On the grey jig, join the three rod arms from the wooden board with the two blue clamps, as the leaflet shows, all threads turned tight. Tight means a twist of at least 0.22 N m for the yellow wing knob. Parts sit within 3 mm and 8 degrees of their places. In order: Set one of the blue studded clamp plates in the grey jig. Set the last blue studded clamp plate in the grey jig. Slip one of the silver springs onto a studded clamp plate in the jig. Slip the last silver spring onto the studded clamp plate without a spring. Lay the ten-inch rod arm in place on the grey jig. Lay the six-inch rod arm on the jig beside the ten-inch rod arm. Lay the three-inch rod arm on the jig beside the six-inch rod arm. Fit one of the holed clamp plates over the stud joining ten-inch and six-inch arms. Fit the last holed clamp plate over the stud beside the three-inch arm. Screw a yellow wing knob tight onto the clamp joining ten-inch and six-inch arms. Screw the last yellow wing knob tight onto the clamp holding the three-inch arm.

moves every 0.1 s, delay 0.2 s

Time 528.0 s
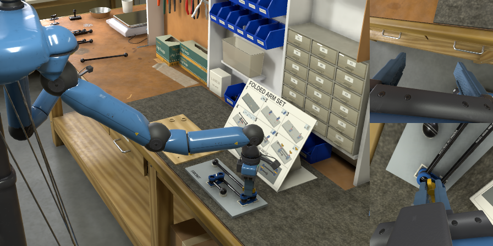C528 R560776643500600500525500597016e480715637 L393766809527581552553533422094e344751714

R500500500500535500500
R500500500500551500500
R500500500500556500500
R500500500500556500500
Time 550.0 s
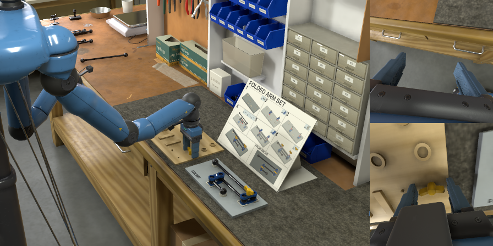C528 R509786724500600500549500413053e450731670 L393766809527581552553533422094e344751714

R500500500500500500490
R500500500500500500490
R499500500500500500490
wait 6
R500501499
hold
hold
R500494500
R500486499
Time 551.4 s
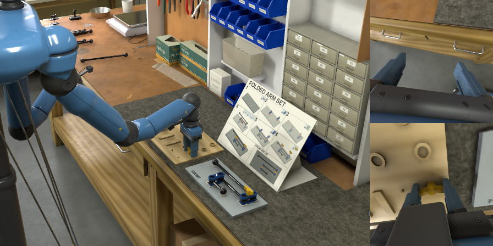C528 R509786724500600500549500413045e450731670 L393766809527581552553533422094e344751714

R502473498501496499500
R503464494501492497500
R506468488502485495500
R509477483503478493500
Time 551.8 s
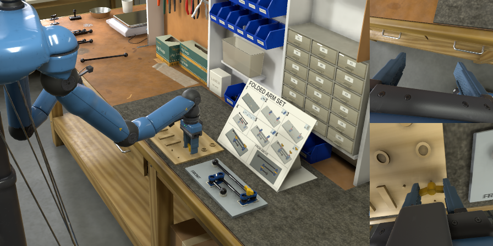C528 R510777723501600501552500415045e450732670 L393766809527581552553533422094e344751714

R512486480502474491500
R513492479501471489500
R513496478501471489500
R512499478500471489500
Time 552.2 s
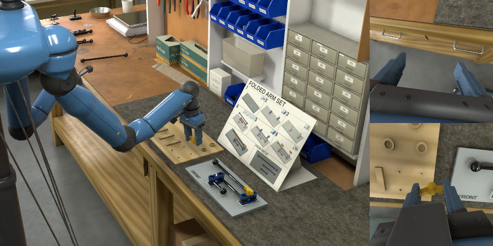C528 R513768717510599506574496433045e448735665 L393766809527581552553533422094e344751714

R512500478498470489500
R512499477496470490500
R512499476494470492500
R511500476493470493500
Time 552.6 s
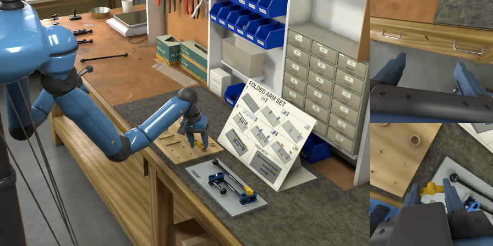C528 R519768707522597513594482473045e444740657 L393766809527581552553533422094e344751714

R511501476492470495500
R511500476491470497500
R510499476491470499500
R509500476490470501500
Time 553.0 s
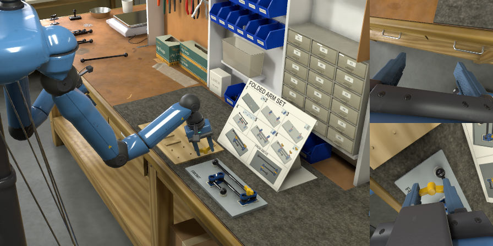C528 R524768695526596515592471525045e445741651 L393766809527581552553533422094e344751714

R508500476490470503500
R508500476490471505500
R508501476490471506500
R508502476491471506500
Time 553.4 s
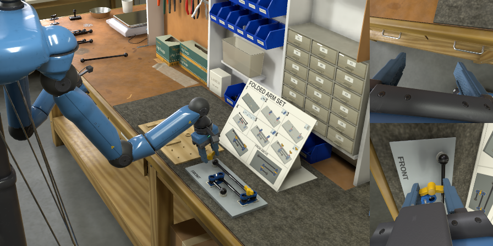C528 R528767684517598511571480567045e451739649 L393766809527581552553533422094e344751714

R507504478493472507500
R506505480495476507500
R504507486497483504500
R502508492498490502500
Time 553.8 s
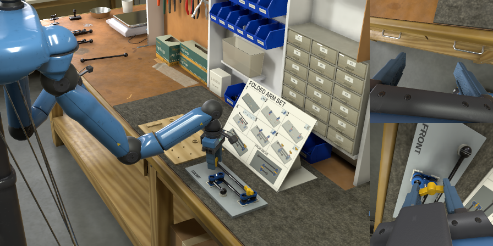C528 R532769674504600503537496593045e458734648 L393766809527581552553533422094e344751714

R501505497
hold
R499499500500500500500
hold
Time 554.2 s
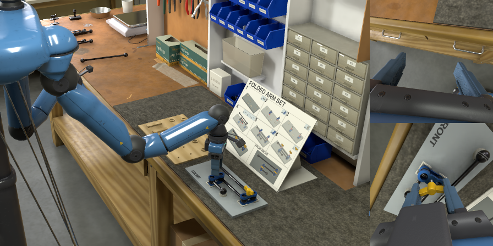C528 R533772671500600501525499597045e459734648 L393766809527581552553533422094e344751714

R500500500
R500503500
R500506500
R500508500
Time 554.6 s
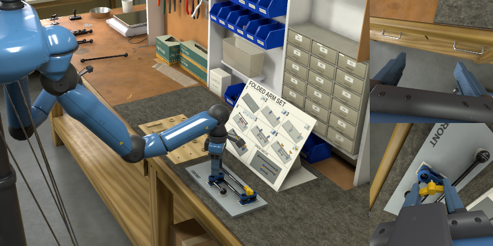C528 R533772671500600501525499597045e459734648 L393766809527581552553533422094e344751714

R500507500
hold
R500501500
hold
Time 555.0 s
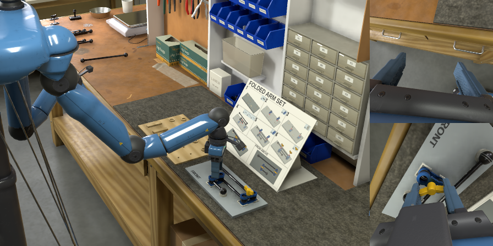C528 R533775671500600501525499597045e458734648 L393766809527581552553533422094e344751714

hold
R500500500499521500500
R500501500499543500500
R500501500500551500500
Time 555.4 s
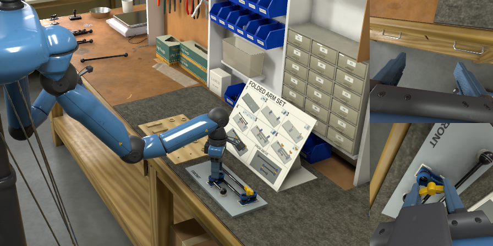C528 R533775671500600500537500593045e458734648 L393766809527581552553533422094e344751714

R500500500500551500500
R500500500500551500500
R500500500500552500500
R500500500500552500500
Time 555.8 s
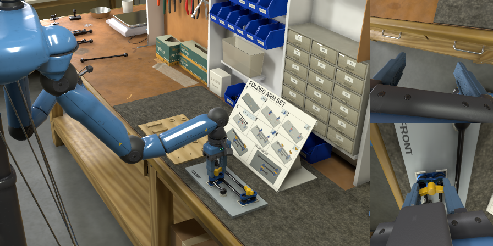C528 R533775671501600500592499540045e458734648 L393766809527581552553533422094e344751714

R500500499500551500500
R500500499500551500500
R500500500500551500500
R500500500500551500500
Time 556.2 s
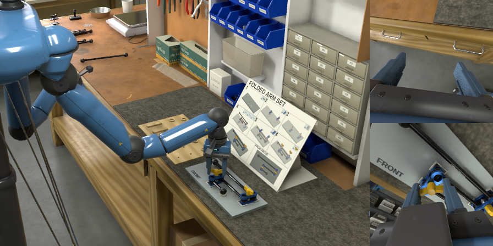C528 R533775671500600500593499463045e458734648 L393766809527581552553533422094e344751714

R500500500500551500500
R500500500500551500500
R500500500500552500500
R500500500500552500500
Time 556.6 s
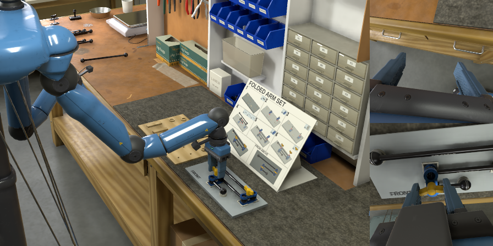C528 R533775671500600499540499408045e458734648 L393766809527581552553533422094e344751714

R500500500500551500500
R500500500500551500500
R500500500500551500500
R500500500500551500500
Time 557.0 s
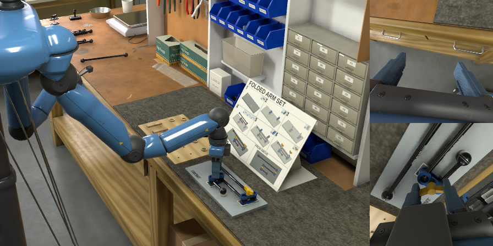C528 R533775671500600500463499407045e459734648 L393766809527581552553533422094e344751714

R500500500500551500500
R500500500500551500500
R500500500500551500500
R500500500499552500500
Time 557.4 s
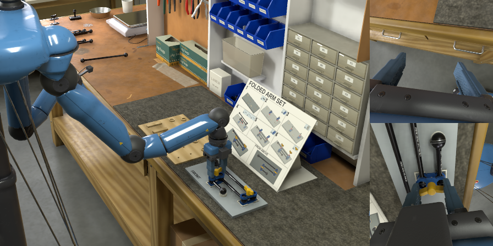C528 R533775671499600500413500451045e459734648 L393766809527581552553533422094e344751714

R500500500499548500500
R500501500500529500500
R500501500500510500500
hold
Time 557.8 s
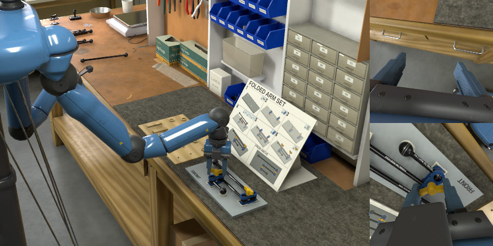C528 R533775671499600500402499521045e459734648 L393766809527581552553533422094e344751714

hold
R500500500500500500510
hold
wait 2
R500500500500496500500
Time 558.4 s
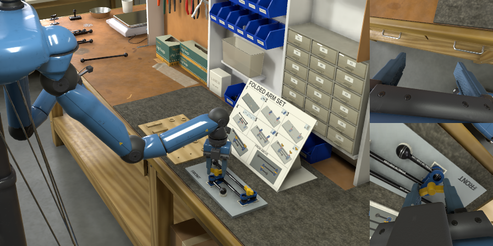C528 R533775671500600500403500525050e458734648 L393766809527581552553533422094e344751714

R500500500500476500500
R500500500500455500500
R500499500500446500500
R500499500500444500500
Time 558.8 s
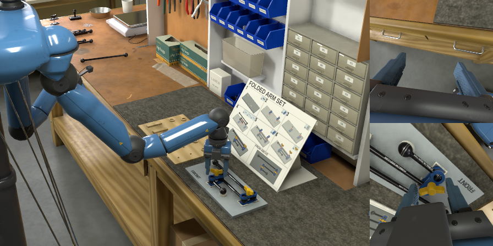C528 R533775671500600500400500509055e459734648 L393766809527581552553533422094e344751714

R500500499500444500500
R499500499500444500500
R499500500500444500500
R500500500500444500500
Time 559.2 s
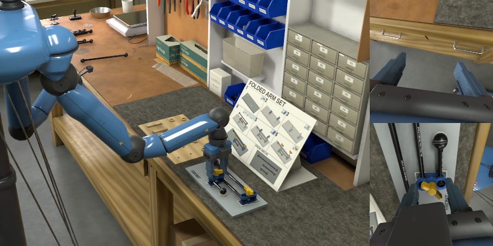C528 R533775671500600500427500432055e458734648 L393766809527581552553533422094e344751714

R500500500500445501500
R500499500500444501500
R500499500500444500500
R500500500500444500500
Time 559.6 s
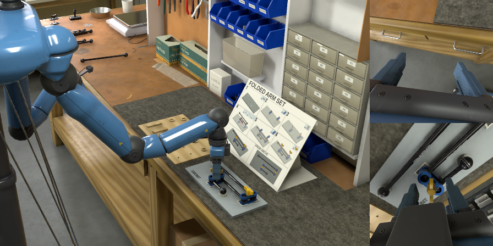C528 R533775671500600499514499401055e458734648 L393766809527581552553533422094e344751714

R500500500500444500500
R500499500501444500500
R500500500500444500500
R500500500500444500500
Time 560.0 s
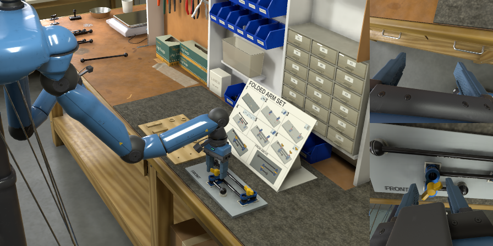C528 R533775671500600500584500446055e458734648 L393766809527581552553533422094e344751714

R499500500500444500500
R500499500500444500500
R500499500500445500500
R500500500500444500469
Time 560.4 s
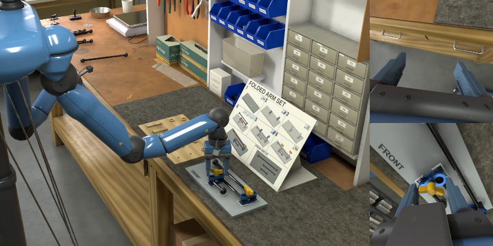C528 R533775671500600500596500528055e458734648 L393766809527581552553533422094e344751714

R499500500500444500500
R500500500501448500460
R500500500501468500460
R500499499500489500460
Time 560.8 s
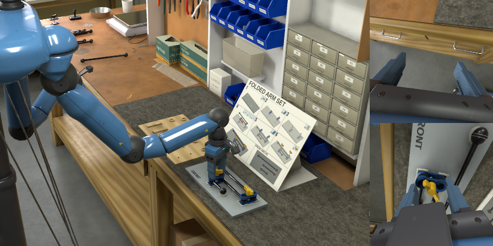C528 R533775671500600500551500586055e458734648 L393766809527581552553533422094e344751714

R500499500500498500460
hold
hold
R500500500500505500500
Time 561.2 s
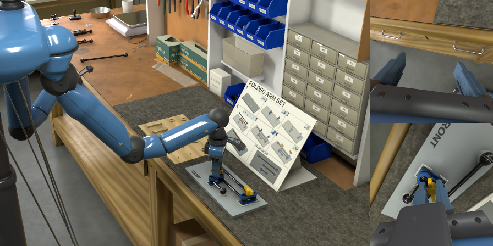C528 R533775671500600501524499597016e458734648 L393766809527581552553533422094e344751714

R500500500500524500500
R500500500500545500500
R500500500500554500500
R500500500500556500500
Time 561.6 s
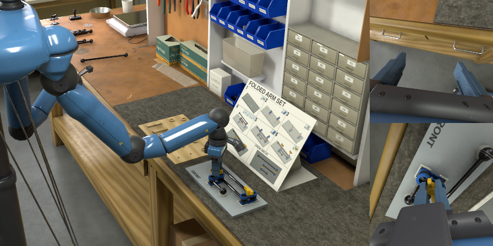C528 R533775671500600500539500592016e458734648 L393766809527581552553533422094e344751714

R500500500500556500500
R500500500499556500500
R500500500499556500500
R500500500500556500500
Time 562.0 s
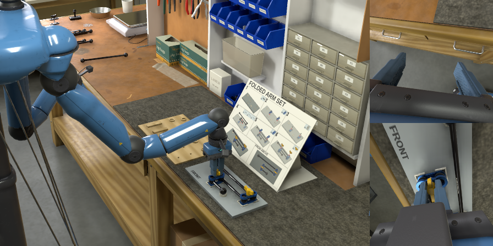C528 R533775671500600500595500532016e458734648 L393766809527581552553533422094e344751714

R500500500500556500500
R500500500500556500500
R500500500500556500500
R500500499500556500500
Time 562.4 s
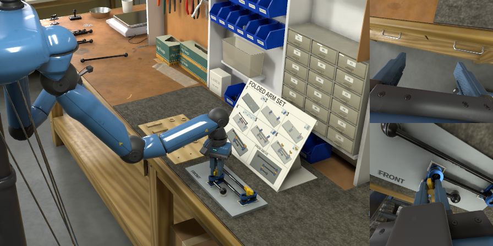C528 R533775671500600500586500450016e458734648 L393766809527581552553533422094e344751714

R500500499500556500500
R500500500499556500500
R500500500499557500500
R500500499500556500500
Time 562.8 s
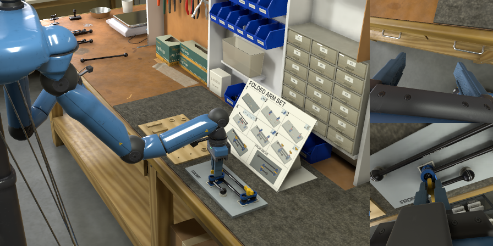C528 R533775671500600500508500400016e458734648 L393766809527581552553533422094e344751714

R500500499500556500500
R500500499500556500500
R500500500500556500500
R500500500500556500500
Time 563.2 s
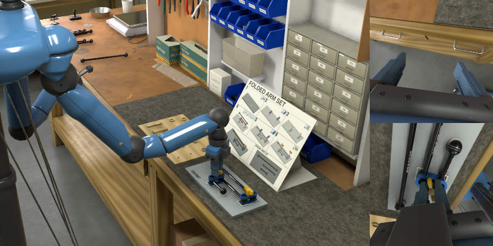C528 R533775671500600500430500429016e458734648 L393766809527581552553533422094e344751714

R500500500499556500500
R500500500500552500500
R500500500500533500500
hold
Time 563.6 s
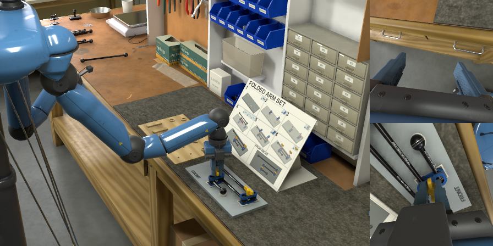C528 R533775671500600500400500506016e458734648 L393766809527581552553533422094e344751714

hold
hold
R499500499500500500539
hold
hold
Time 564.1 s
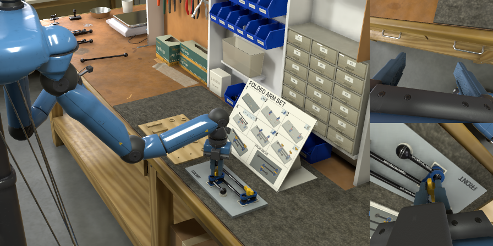C528 R533775671500600500403500524016e458734648 L393766809527581552553533422094e344751714

R500500500
hold
hold
R500499500500487500500
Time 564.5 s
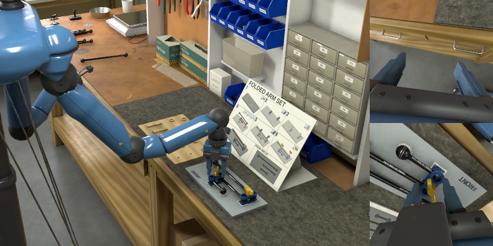C528 R533776671500600500403500525050e458734648 L393766809527581552553533422094e344751714

R500499500500465500500
R500500500500450500500
R500500500500445500500
R500500500500444500500
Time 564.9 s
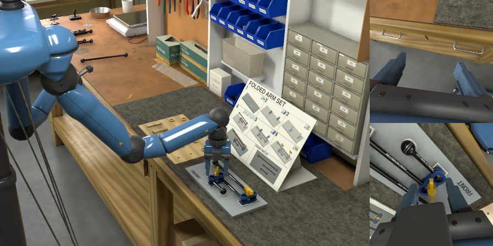C528 R533775671500600500401500490055e458734648 L393766809527581552553533422094e344751714

R500499500500444500500
R499500500500444501500
R499500500500444501500
R500500500500444500500
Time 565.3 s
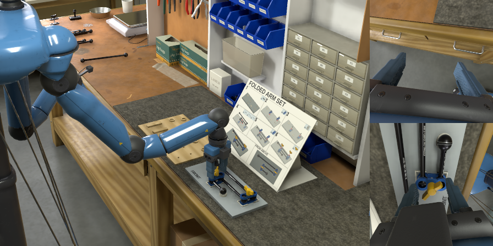C528 R533775671500600500434500425055e458734648 L393766809527581552553533422094e344751714

R500499500500444500500
R500499500500444500500
R500499500500444500500
R500500499500444500500
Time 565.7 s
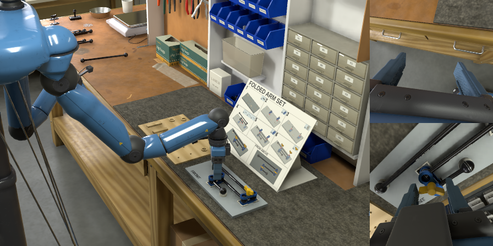C528 R533776671500600499514499401055e458734648 L393766809527581552553533422094e344751714

R500500500500444500500
R500500500500444500500
R500500500500444500500
R500500500500444500500
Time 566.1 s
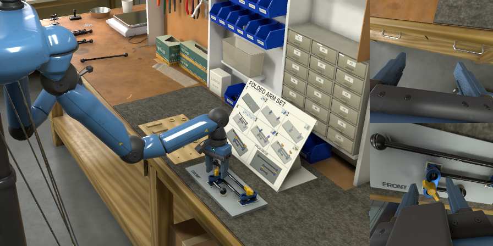C528 R533775671500600500589499455055e458734648 L393766809527581552553533422094e344751714

R500500500500444500500
R499500500500444500500
R499499500500444500500
R500499500500444500500
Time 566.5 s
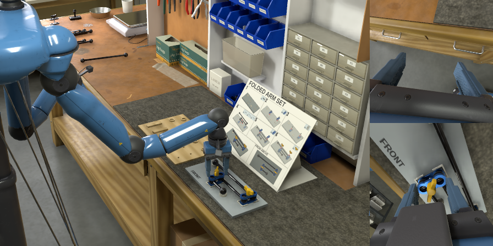C528 R533776671501600500596499528055e458734648 L393766809527581552553533422094e344751714

R500500500500444501500
R500500500500457501460
R500499500500480500460
R500500500500495499460
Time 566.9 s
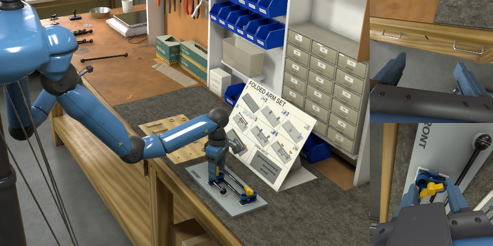C528 R533776671500600500534500594055e458734648 L393766809527581552553533422094e344751714

hold
R500499500500501500460
R500499500501501500490
R500499500501513500490
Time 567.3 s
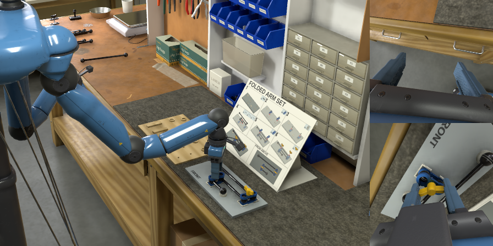C528 R533776671500600500524500597045e458734648 L393766809527581552553533422094e344751714

R500499500500535500490
R500499500500551500500
R500499500500556500500
R500499500500556500500
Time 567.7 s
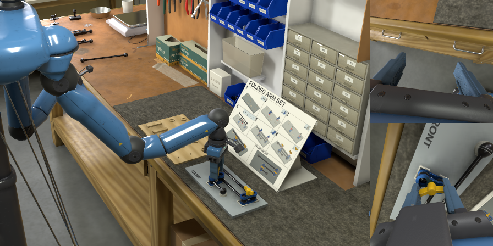C528 R533776671500600500557500582045e458734648 L393766809527581552553533422094e344751714

R500499500500556500500
R500499500500556500500
R500499500500555500500
R500499500499556500500
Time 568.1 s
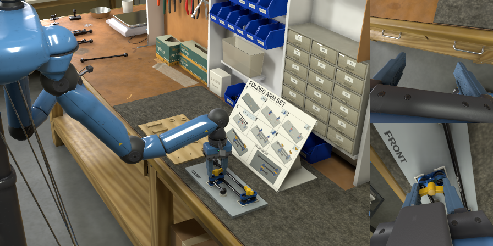C528 R533776671500600500598500521045e458734648 L393766809527581552553533422094e344751714

R500499500499556500500
R500499499500556500500
R500499499500556500500
R500499499500556500500
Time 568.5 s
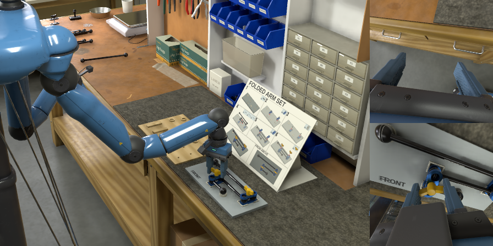C528 R533776671500600499580499440045e458734648 L393766809527581552553533422094e344751714

R500499500500556500500
R499500500500556499500
R499500500500556499500
R499499500500556500500
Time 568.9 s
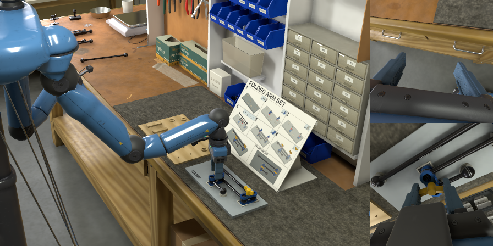C528 R533776671499600500508500400045e459734648 L393766809527581552553533422094e344751714

R500499500500556501500
R500499500500557501500
R499499500500556500500
R499500500500556500500
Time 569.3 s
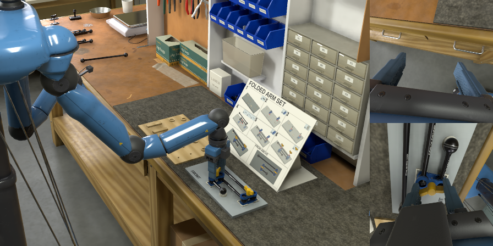C528 R533776671500600500430500429045e458734648 L393766809527581552553533422094e344751714

R499500500500556500500
R499499500500543500500
R499499500500520500500
hold
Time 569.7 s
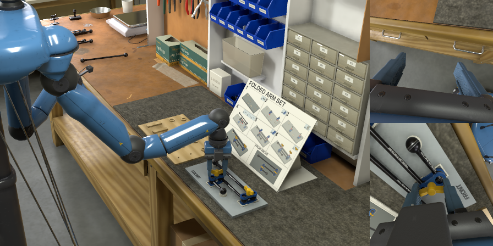C528 R533776671500600500400500507045e458734648 L393766809527581552553533422094e344751714

R499499500500501500500
hold
hold
R499499500500500501510
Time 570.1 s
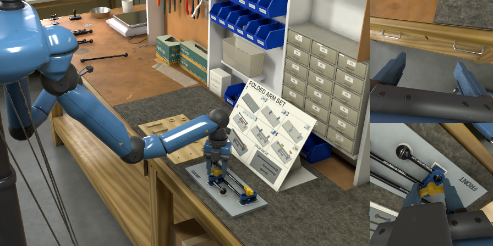C528 R533776671500600500403500525045e458734648 L393766809527581552553533422094e344751714

hold
hold
hold
hold
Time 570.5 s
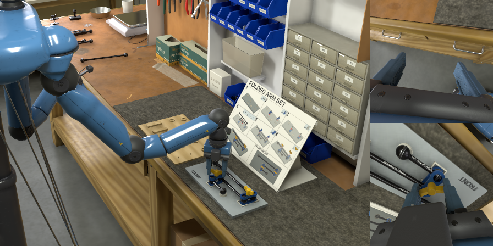C528 R533776671499600500403499525047e458734648 L393766809527581552553533422094e344751714

hold
R501500500500487500500
R501500500500464500500
R500500500500449500500
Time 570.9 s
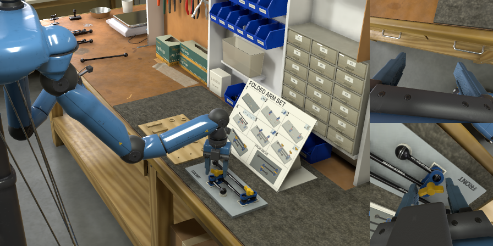C528 R532776671499600500403499525055e458734648 L393766809527581552553533422094e344751714

R499500500500445500500
R499500500500444500500
R500499500500444500500
R500499500501444500500
